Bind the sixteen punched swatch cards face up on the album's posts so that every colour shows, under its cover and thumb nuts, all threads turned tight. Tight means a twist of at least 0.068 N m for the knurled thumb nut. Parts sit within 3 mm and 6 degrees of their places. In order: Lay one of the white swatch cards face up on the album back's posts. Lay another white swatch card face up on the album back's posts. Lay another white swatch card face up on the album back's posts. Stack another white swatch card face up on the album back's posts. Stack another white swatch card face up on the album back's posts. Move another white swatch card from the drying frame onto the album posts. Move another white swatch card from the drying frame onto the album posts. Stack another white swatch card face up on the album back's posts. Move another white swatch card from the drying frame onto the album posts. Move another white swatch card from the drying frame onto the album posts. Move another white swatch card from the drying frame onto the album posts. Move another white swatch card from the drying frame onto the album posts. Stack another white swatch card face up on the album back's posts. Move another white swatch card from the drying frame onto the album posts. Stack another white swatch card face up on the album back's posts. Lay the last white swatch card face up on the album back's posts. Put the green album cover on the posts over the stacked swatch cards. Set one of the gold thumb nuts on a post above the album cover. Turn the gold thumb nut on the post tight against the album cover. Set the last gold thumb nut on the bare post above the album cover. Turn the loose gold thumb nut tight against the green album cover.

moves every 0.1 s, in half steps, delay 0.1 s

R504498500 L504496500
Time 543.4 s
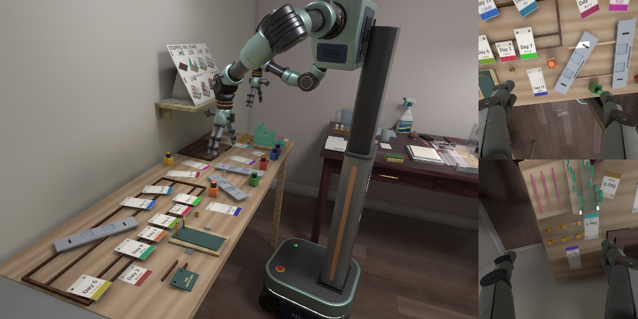C522 R528588702500600500450500413126t500425646i512574647m488574647e595549664 L490594524500600500550500587126t500575645i512426647m488426647e530490472

hold
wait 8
L502496498
L496494498500498502500
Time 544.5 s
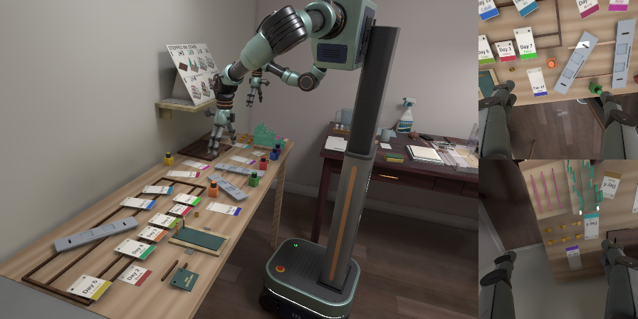C522 R528588702500600500450500413126t500425646i512574647m488574647e595549664 L490594524500600500550500587126t500575645i512426647m488426647e531491472

L486492495498494504500
L475488492498488506500
L465484491497484508500
L455480488497482510500
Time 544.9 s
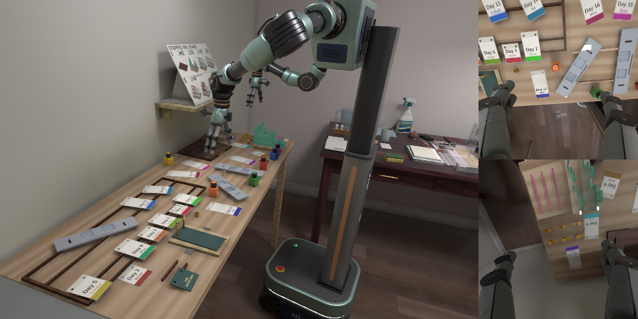C522 R528588702500600500450500413126t500425646i512574647m488574647e595549664 L485592523497600498543503590126t500575645i512426647m488426647e532494471

L449480490497476510500
L449478490497474508500
L448476494499470508500
L450476496499470508500
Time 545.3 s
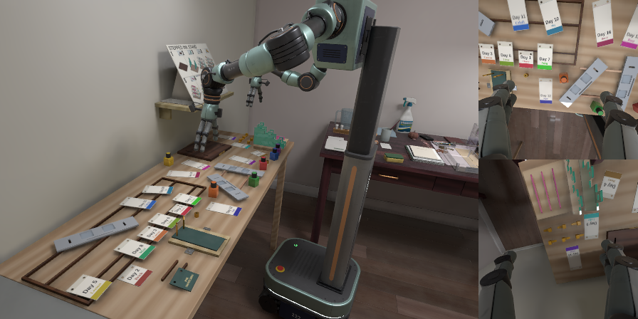C522 R528588702500600500450500413126t500425646i512574647m488574647e595549664 L473588521492600496526506597126t500575645i512426647m488426647e535504473

L454478502500468504500
L459476509502468502500
L462476517504470500500
L468478523504472498500
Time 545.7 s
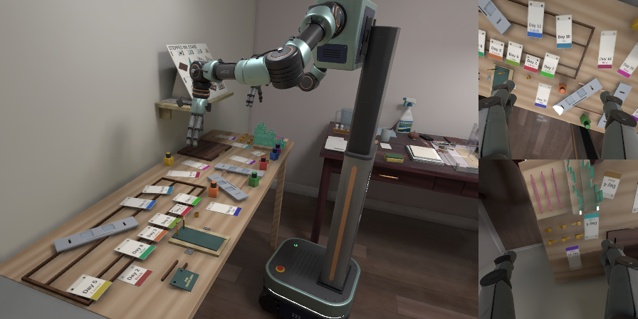C522 R528588702500600500450500413126t500425646i512574647m488574647e595549664 L463584522491600496503505600126t500575645i512426647m488426647e534517479

L471478532504474496500
L477478534504478494500
L483478535504482494500
L487480535504484494500
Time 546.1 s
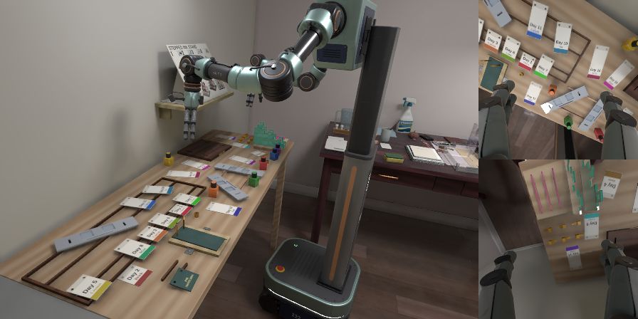C522 R528588702500600500450500413126t500425646i512574647m488574647e595549664 L458580529496600498487501599126t500575645i512426647m488426647e529527490

L491482531504488494500
L496484526504490496500
L498488518502494498500
R502498500 L501492508
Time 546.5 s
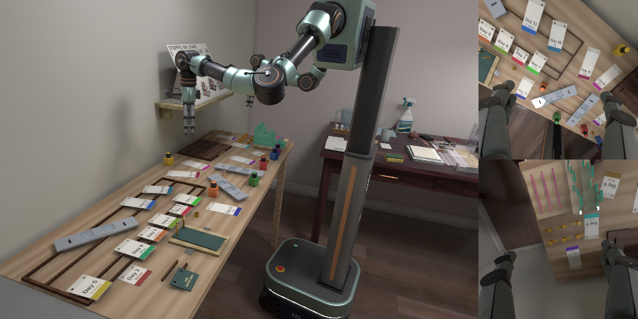C522 R528588702500600500450500413126t500425646i512574647m488574647e595549664 L456577534499600501480499598126t500575645i512426647m488426647e526531497

hold
L502496500500500500500
hold
hold
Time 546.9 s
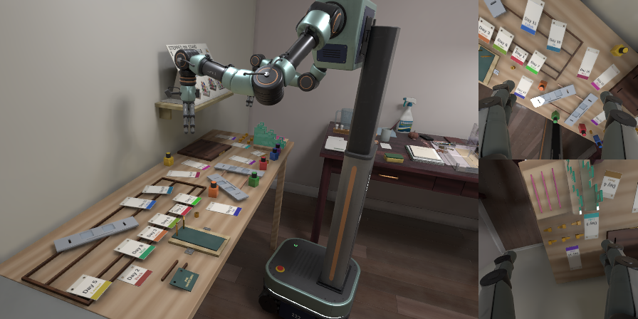C522 R527588702500600500450500413126t500425646i512574647m488574647e595549664 L456577535499600501479499598126t500575645i512426647m488426647e526531498

L504498500
R504498500500500502500 L504500500t500497500i500503500m500503500
R511492483493498511500 L504520500t500489500i500511500m500511500
R523484462484496523500 L504546500t500488500i500512500m500512500
R533474441477494530500 L506572501t500490500i500511500m500511500
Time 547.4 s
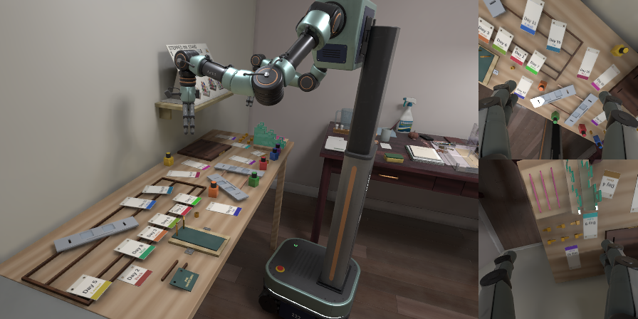C522 R528587700495600497451495413126t500425646i512574647m488574647e600552663 L455580535499600501480499598117t500568646i512434647m488434647e527533499

R540466425477492534500 L508588501t500493500i500511500m500511500
R543464417477492534500 L506588502t500494500i500511500m500511500
R541464415477494534500 L504578500t500494500i500511500m500511500
R541466415477494534500 L504550500t500494499i500511499m500511499
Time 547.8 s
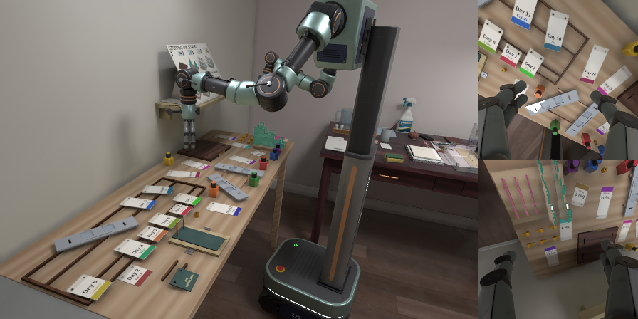C522 R535580684472594481460470413126t500425646i512574647m488574647e618558660 L456597535500600501480499598094t500558646i512447647m488447647e530540505

R539466415477494534500 L502520500t500493500i500511495m500511495
R541466415477494534500 L502500500t500492500i500512490m500512490
R541466415477494534500 Lt500491499i500506493m500506493
R541466415479494534500 Lt500491495i500503494m500503494
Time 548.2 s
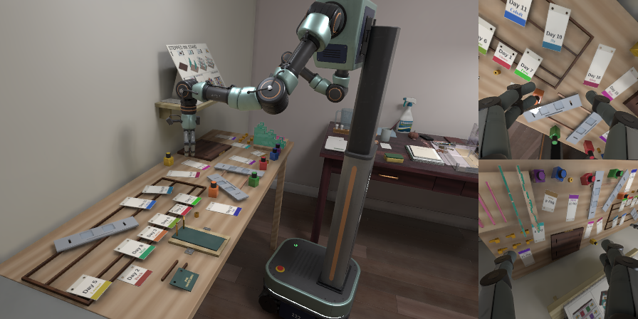C522 R543573666452581466473449418126t500425646i512574647m488574647e640559656 L456602535499600501480499598070t500549646i512462640m488462640e531541506

R539466415479494536500 Lt500491492i500501497m500501497
R537470419479494536500 Lt500492493i500502498m500502498
R534474429479496536500 Lt500493502i500506498m500506498
R527478444484498527500 Lt500501501i500499500m500499500
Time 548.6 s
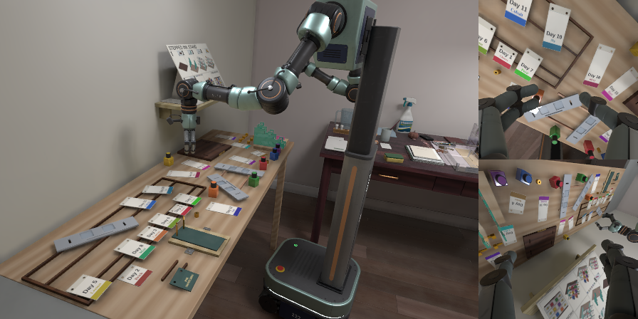C522 R550566648435560453491433426126t500425646i512574647m488574647e661554648 L456602535499600501480499598056t500538638i512465636m488465636e531541506

R521482460491498517500 Lt500499497i500499500m500499500
R512488475 Lt500495496i500502499m500502499
Lt500500495i500499500m500499500
hold
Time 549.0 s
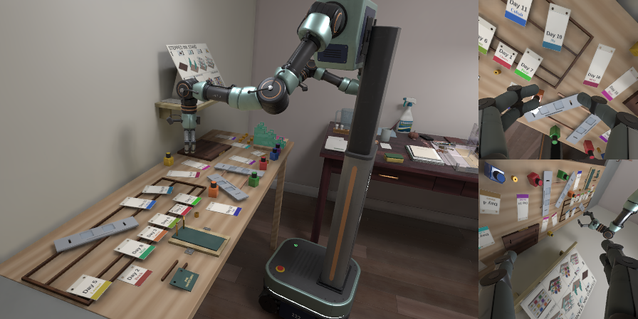C522 R553563640430550449499428430126t500425646i512574647m488574647e667552642 L456602535499600501480499598051t500534637i512466635m488466635e531541506

hold
hold
hold
hold
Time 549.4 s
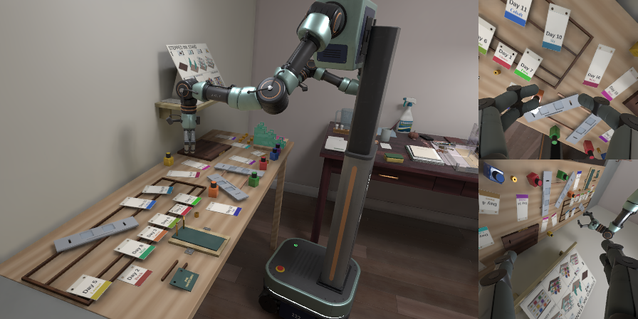C522 R553563640430550449499428430126t500425646i512574647m488574647e667552642 L456602535499600501480499598055t500537635i512465636m488465636e531541506

R506498499 L504496500
L504496500
L504496500
hold
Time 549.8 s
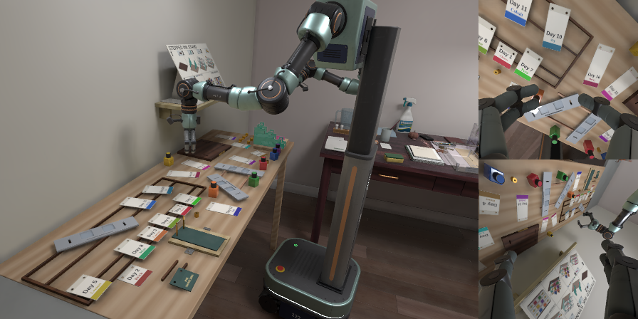C522 R554563640430550449499428430126t500425646i512574647m488574647e667552642 L457602535499600501479499598055t500537635i512465636m488465636e531541506

hold
B500500498
B502502486
B504506468
B506509451
B507510441
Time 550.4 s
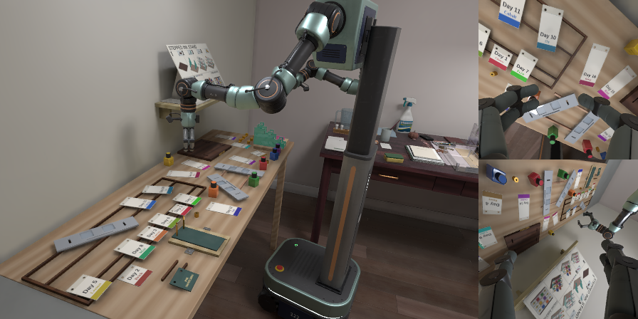C522 R556563643427550453495428430126t500425646i512574647m488574647e669552637 L453601544499600501485499599056t500537635i512465636m488465636e523541512

B508510443
B507508451
B504505467
R506498501500500502500
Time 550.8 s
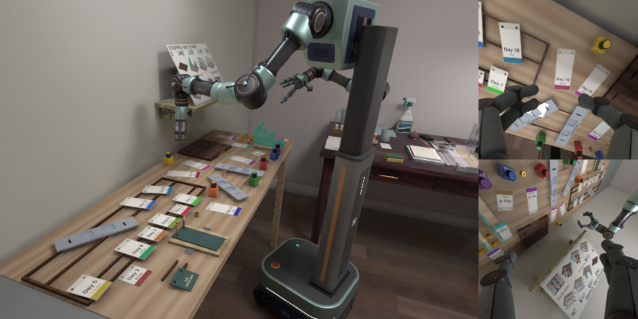C522 R560563650421550465484428432126t500425646i512574647m488574647e673552628 L443602567500600501501499600056t500537635i512465636m488465636e510541524

hold
hold
R504498497
hold
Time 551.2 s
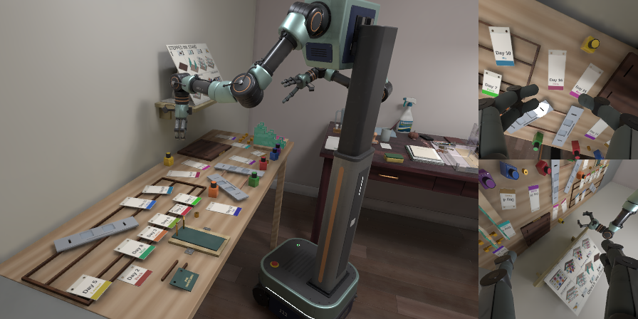C522 R562563650420550466484428432126t500425646i512574647m488574647e673551628 L444601569499600501502499600056t500537635i512465636m488465636e510541524

hold
hold
hold
hold
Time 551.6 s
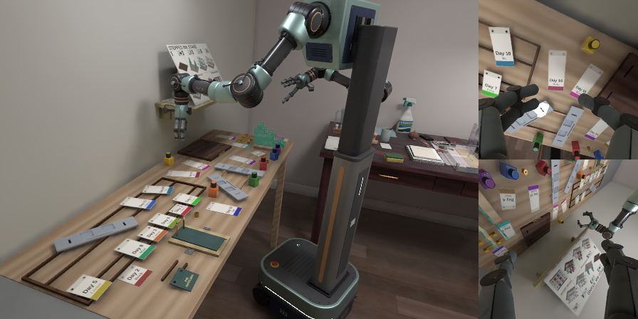C522 R561563651420550466484428432126t500425646i512574647m488574647e673551628 L443602569500600501502499600056t500537635i512465636m488465636e510541524

R504500499 L504498499
R502510500e498512500 L502510500e500512502
R502526500e498530500 L500526500e500528502
R502544500e500542500 L502542500e500542502
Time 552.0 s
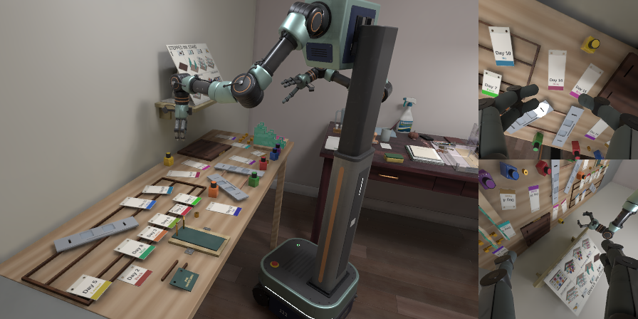C522 R562565650420550466484428432126t500425646i512574647m488574647e673554627 L444604569499600501502499600056t500537635i512465636m488465636e510543525

R502552500e499544496 L502550500e503546504
R502550500e499542496 L504550499e503546504
R504546499e500542498 L504544499e500544502
R504538499e500542502 L502536500e500542500
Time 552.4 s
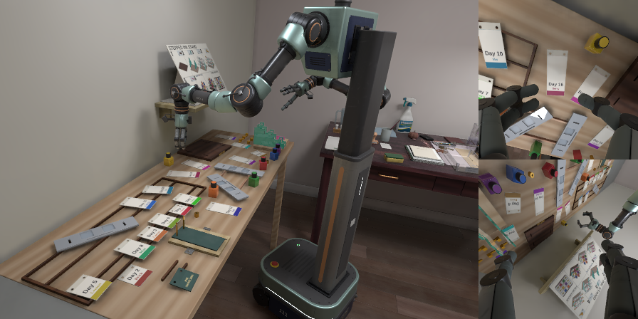C522 R561575651420550466484428432126t500425646i512574647m488574647e673563627 L444614569500600501502499600056t500537635i512465636m488465636e510553525

R504540499e500544500 L502538500e500542500
R502536500e498544502 L502536500e498542498
R502524500e499540506 L502524500e497536496
hold
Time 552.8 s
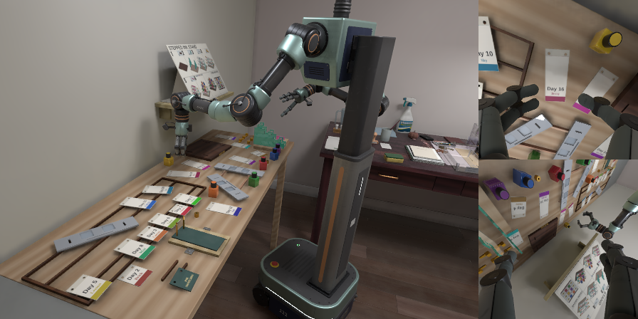C522 R562583650420550466484428432126t500425646i512574647m488574647e673572627 L444622569500600501502499600056t500537635i512465636m488465636e510561525

hold
hold
hold
hold
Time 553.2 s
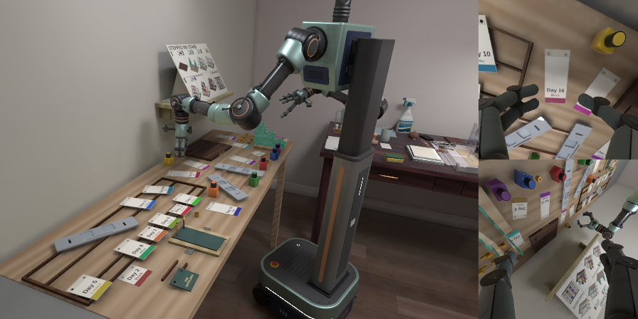C522 R562583650420550466484428432126t500425646i512574647m488574647e673572628 L443622569500600501502499600056t500537635i512465636m488465636e510561524

L502522500
L500546502
L500562502
L498562502
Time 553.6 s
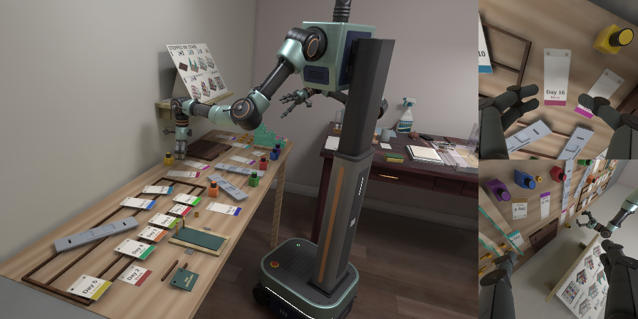C522 R562584650420550466484428432126t500425646i512574647m488574647e673572628 L443629569500600501502499600056t500537635i512465636m488465636e511564528

L500556500
L502540500
L502520500
hold
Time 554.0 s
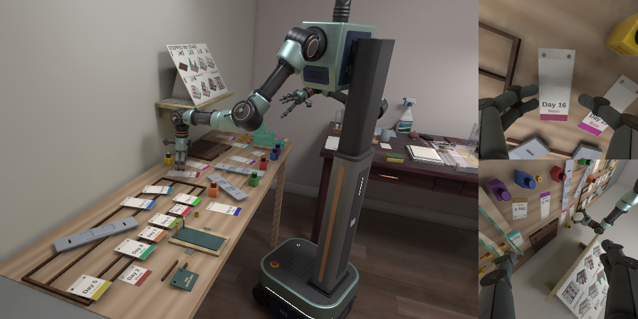C522 R562584651420550466484428432126t500425646i512574647m488574647e673572628 L443639570500600501502499600056t500537635i512465636m488465636e512565532

L502498500
hold
hold
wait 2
L493510493
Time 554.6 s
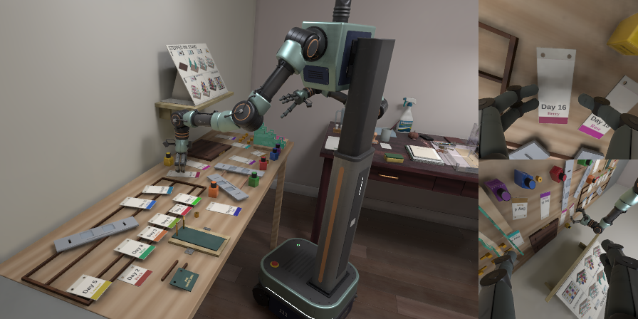C522 R562584650420550466484428432126t500425646i512574647m488574647e673572628 L443640570500600501502499600056t500537635i512465636m488465636e512566532

L486520488498502500500
L491524491
L497520496
L502516500500500500500
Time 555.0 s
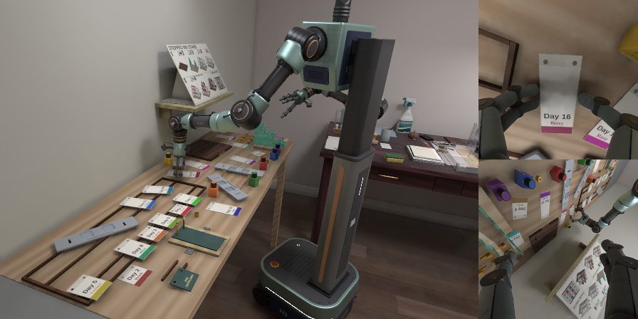C522 R562584651420550466484428432126t500425646i512574647m488574647e673572628 L441645568500600500503500600056t500537635i512465636m488465636e511565535

L502510500
hold
Lt500500501
hold
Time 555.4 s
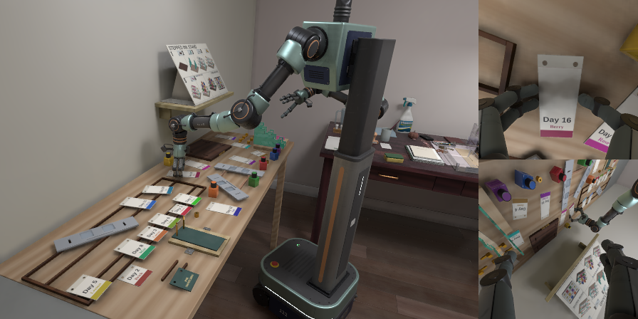C522 R562584651420550466484428432126t500425646i512574647m488574647e673572628 L441645568500600500503500600055t500537634i512464635m488464635e510565536

Lt500498498i500504495m500504495
Lt500495495i500505495m500505495
L504506497t500495496
Lt500497499i500499500m500499500
Lt500499503i500501501m500501501
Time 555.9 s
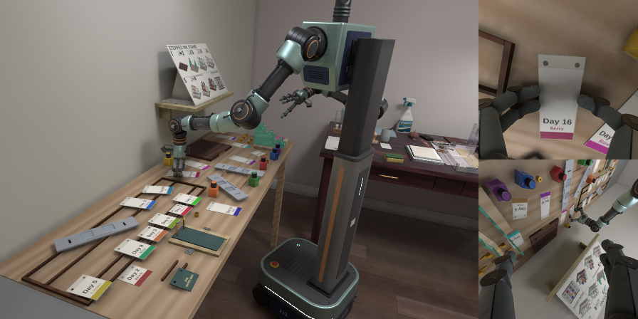C522 R562584651420550466484428432126t500425646i512574647m488574647e673572628 L441646568500600500503500600049t500534630i512468631m488468631e510565536

hold
Lt500499501i500503499m500503499
Li500503498m500503498
hold
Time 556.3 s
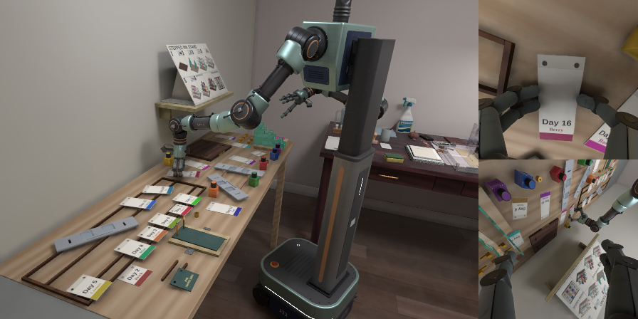C522 R562584651420550466484428432126t500425646i512574647m488574647e673572628 L441646568500600500503500600049t500534632i512468632m488468632e510565536

L502498500
L502492500t500497498i500502499m500502499
L502480500
L502466498
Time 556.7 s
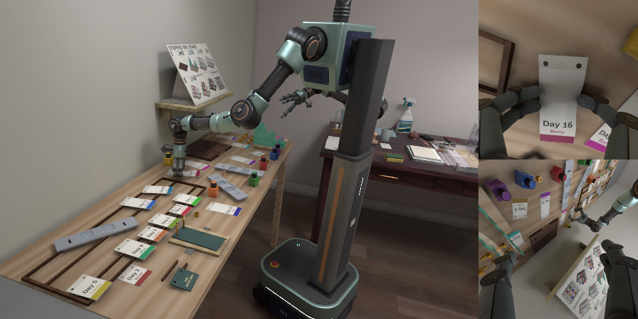C522 R562584651420550466484428432126t500425646i512574647m488574647e673572628 L441645568500600500503500600048t500534631i512469631m488469630e511565535

L502444498
L502428500
L502420500
L502428500
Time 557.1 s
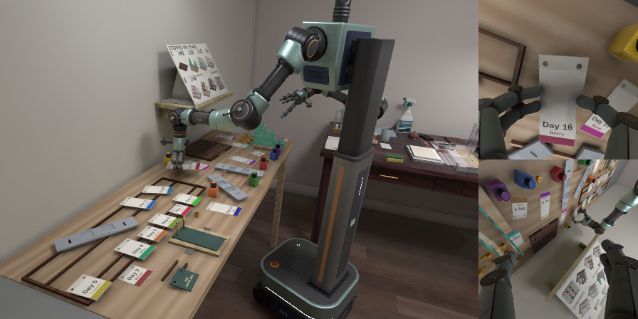C522 R562583650420550466484428432126t500425646i512574647m488574647e673572628 L441634568500600500503500600047t500533631i512469630m488469630e510563529

L502452500
hold
L502496500
hold
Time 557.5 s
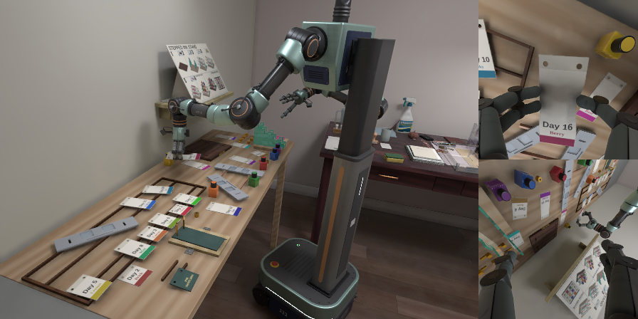C522 R562584651420550466484428432126t500425646i512574647m488574647e673572628 L441626568500600500503500600047t500533631i512469630m488469630e509562527

Lt500499501m500502500
hold
B499501504
B495503515
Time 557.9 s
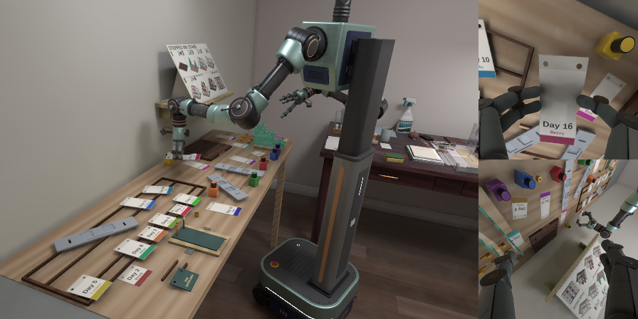C522 R562584650420550466484428432126t500425646i512574647m488574647e673572628 L441626568500600500503500600048t500534632i512469630m488469631e509562527

Lt500497499 B489507531
B483510547
B479513560
B476515570
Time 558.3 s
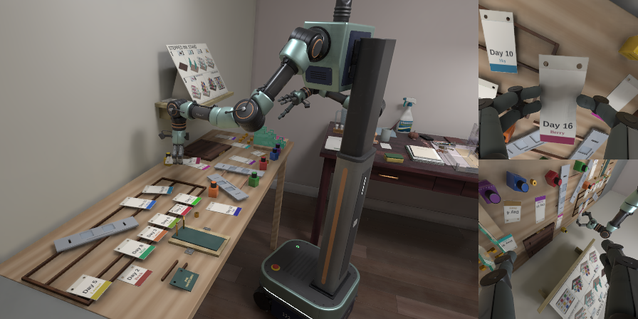C522 R556584641424550458491428431126t500425646i512574647m488574647e669572628 L444626546500600499493501600047t500534632i512469630m488469631e519562508

B475516573
B475515572
B477514566
B480512557
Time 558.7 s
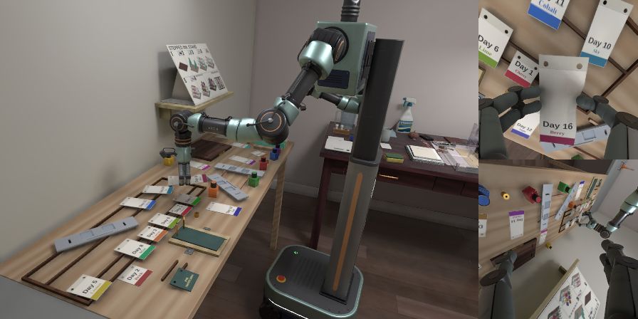C522 R549583615434550443506428430126t500425646i512574647m488574647e662572628 L459626500500600500472500596047t500534632i512469630m488469631e539562479

B485509544
B491505528
B497502511
hold
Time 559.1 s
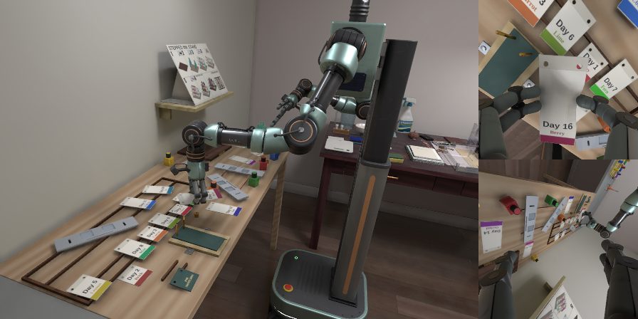C522 R548583602441550436514429431126t500425646i512574647m488574647e659572628 L471626477500600500461499592047t500534632i512469630m488469631e550562468

hold
hold
hold
hold
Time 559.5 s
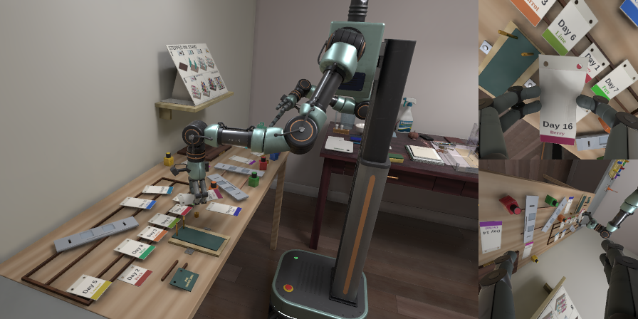C522 R547584603441550436513428432126t500425646i512574647m488574647e658572628 L470626479500600500462500592047t500534632i512469630m488469631e550562469

hold
hold
hold
L504496487498516501500
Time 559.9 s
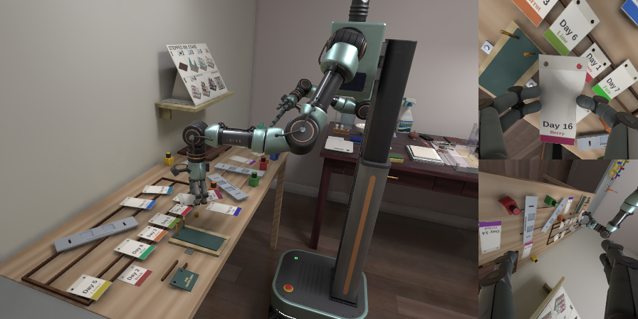C522 R547584603441550436513428432126t500425646i512574647m488574647e658572627 L471626478500600500462500592047t500534632i512469630m488469631e550562469

L509494469493532502500
L512494451491540502500
L512494445493540502500
L514494437493540502500
